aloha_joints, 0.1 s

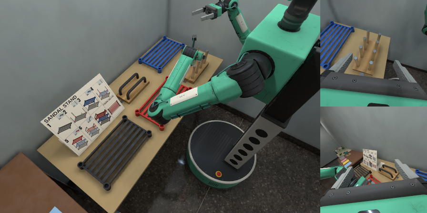R joints 19 28 -3 132 -103 64 -4, 517 -140 500, 50 86 -15, 82 -52 -24, 110. L joints 44 31 -67 123 -130 54 4, 453 -71 296, 21 -77 -60, -97 -25 -3, 110. Torso joints 719. Base. Camera 9 816 1074, 37 -44 -82, -77 -64 0
[0.769, 0.534, -1.172, 2.149, -2.271, 0.936, 0.066, 1.00, 0.326, 0.496, -0.044, 2.306, -1.797, 1.113, -0.066, 1.00, 0.719, 0.000, 0.000, 0.000]

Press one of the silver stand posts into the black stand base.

[0.769, 0.536, -1.171, 2.152, -2.272, 0.938, 0.068, 1.00, 0.326, 0.496, -0.044, 2.306, -1.797, 1.113, -0.066, 1.00, 0.719, 0.000, 0.000, 0.000]
